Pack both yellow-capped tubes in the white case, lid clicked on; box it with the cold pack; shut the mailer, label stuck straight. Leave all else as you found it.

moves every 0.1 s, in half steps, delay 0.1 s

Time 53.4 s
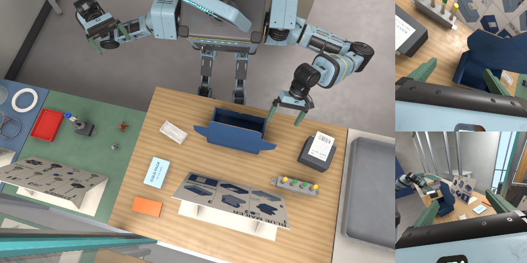C570 R409731418559507420421486440110e371802482 L570788359473580446404473509110e647773425

L542500489489492478500
L538500490491492479500
L533500493493494482500
L527498496494494487500
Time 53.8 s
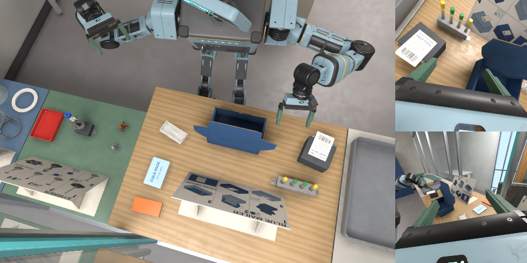C570 R409731418559507420421486440110e371802482 L580789356490578439401490504110e648773426

L522498495497496490500
L516498497498496491500
L509498498
L503500500499500498500
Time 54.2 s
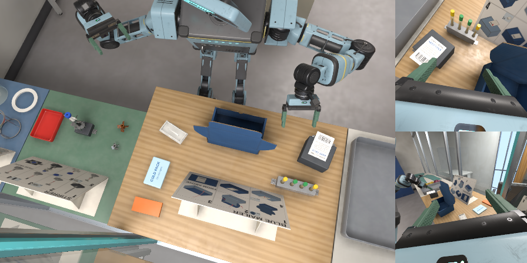C570 R409731418559507420421486440110e371802482 L585788355499577436400499501110e648773427

hold
hold
L500498497500500500460
L506488479500504500460
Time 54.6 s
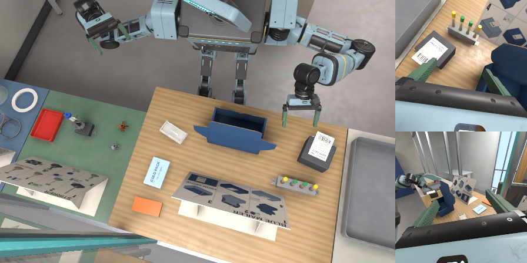C570 R409731418559507420421486440110e371802482 L585788355500577436400500501110e649773427

L513482459500508500460
L523500430499510498460
L530524408500514497460
L534534397502518499464
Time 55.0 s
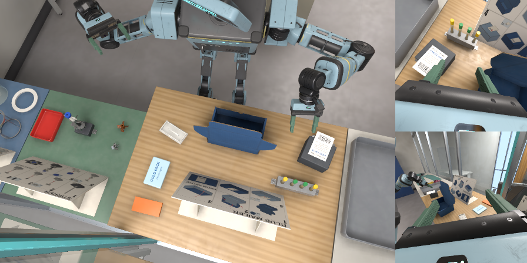C570 R409731418559507420421486440110e371802482 L588786346497576436400501506070e647773425

L533532392500522500500
L536524393500524500500
L540518395500524500500
L536524398498522501500
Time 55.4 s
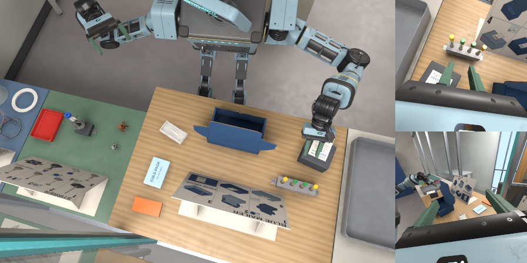C570 R409731418559507420421486440110e371802482 L595793323487578438402501522034e643777418

L526534406497518503500
L511538429498512501500
L500532453497508500500
L498518478
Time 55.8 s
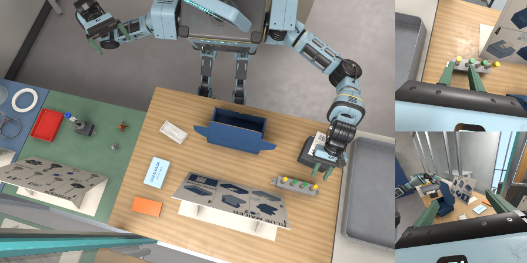C570 R409731418559507420421486440110e371802482 L601800304478578441406499535034e634780407

hold
hold
L500500500
L499502498
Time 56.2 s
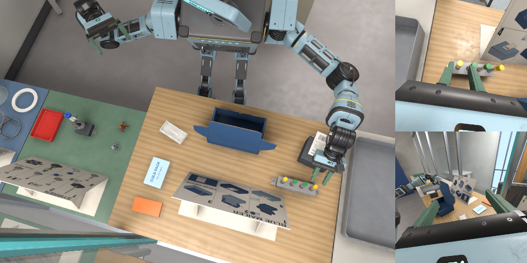C570 R409731418559507420421486440110e371801482 L600802301477577440407500536034e633781406

L499514493
L498526488
L496530485
L494528484
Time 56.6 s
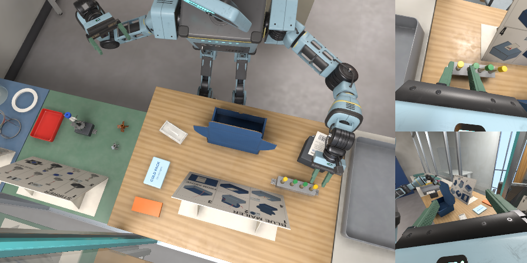C570 R409731418559507420421486440110e371802482 L600805299477577440407500536034e632782405

L494524484
L496520485
L498512491
hold
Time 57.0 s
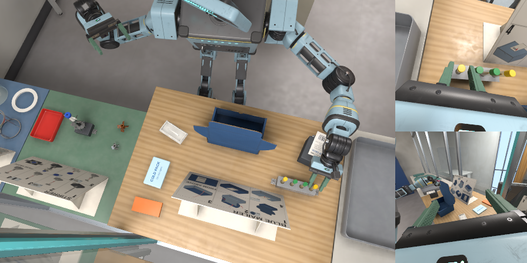C570 R409731418559507420421486440110e371802482 L599810296477577440407500536034e629784403

L500498500
L500498500500500500466
hold
hold
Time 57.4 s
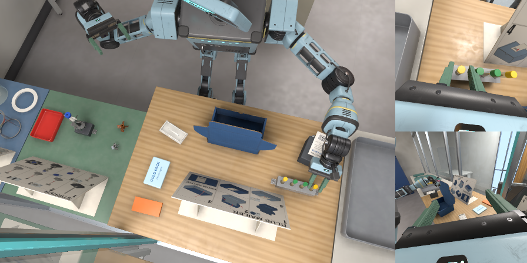C570 R409731418559507420421486440110e371802482 L599811296477577440407500536027e629784403

hold
L500500500
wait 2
R516500484503496500460 L500476500
R534504469504490502460 L500450500
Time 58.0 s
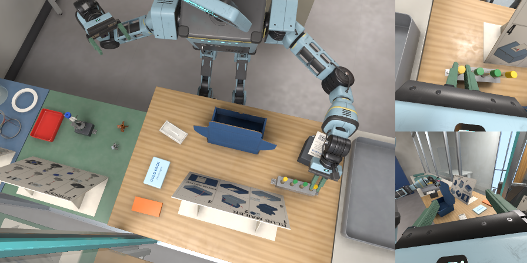C570 R409731418560507420421486440109e371802482 L599810296477577441407500536015e629784403

R551524455504486502460 L498432507500504500500
R563548448503484500460 L494430518500508500500
R571562447504482499466 L481434549500518500500
R574566452503482497500 L468444581498526501500
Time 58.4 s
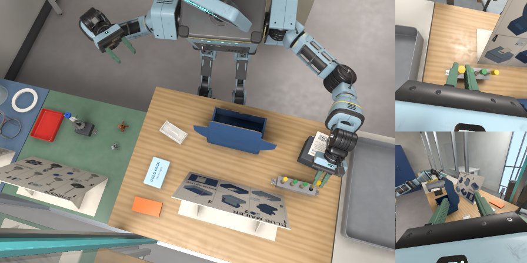C570 R421738407568511427429487431052e371800482 L598796299474577441409500541015e629779402

R579566458499480496500 L458458600497530503500
R584564467498476494500 L449470604497532505500e552494561
R592558474499472493500 L440472601495534509500
R596550478500470490500 L432470597494534515500
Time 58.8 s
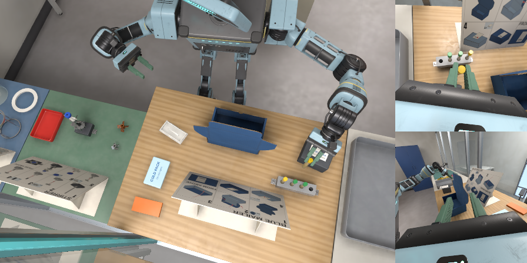C570 R439752398579509440441490420040e373804479 L588787320460574446420500560015e639777413

R602540479500468490500e521526434 L422468590492536519500
R605528476501468492500e530526408 L415462583491536523500
R604514466502470493500e541520389 L409456575490536526500
R602504457503472497500 L404452569490538529500
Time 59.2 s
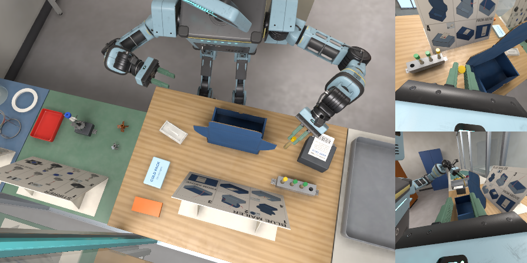C570 R461760393592504460461494408040e377809465 L571779339437563455438494578015e645777421

R600496452504476499500 L401448566489538530500
R600492449506480501500 L400446564488538533500
R597492454507482502500 L400444561490538534500
R592494461505484503500 L402446560490538534500
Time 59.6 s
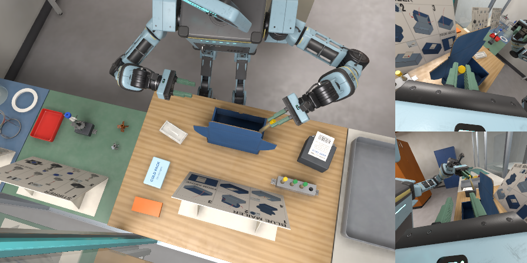C570 R483760382597504477477498403040e389810439 L550768354415544471464491593015e644780420

R572496472504490502500 L402446560488540533500e464528457
R551496484503494500500 L405446560488540533500
R523498494 L408450558488538533500
R506500498 L414458550490536529500
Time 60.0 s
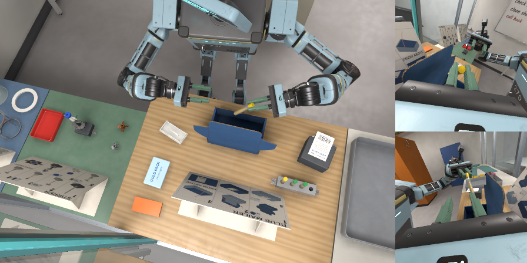C570 R497759377599506485485500401040e401808425 L529756367402519496495494600015e636786411

L435472535493528524500
L460484520496518517500
L482494510496510508500
hold
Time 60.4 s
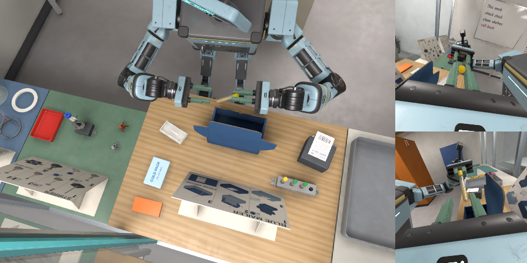C570 R497759377599506485485500401040e401808424 L517750374401504514514499599015e624793401

hold
R519500492500498503500
R536500484501498504500
R541500484
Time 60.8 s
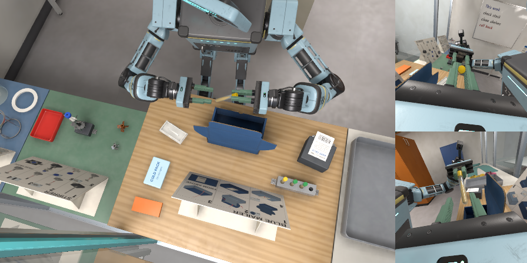C570 R500759376599507486486500401040e402807423 L517750374401504515515500599015e623794401

R538502490500500503500
R533504493
R527502496
R516502497
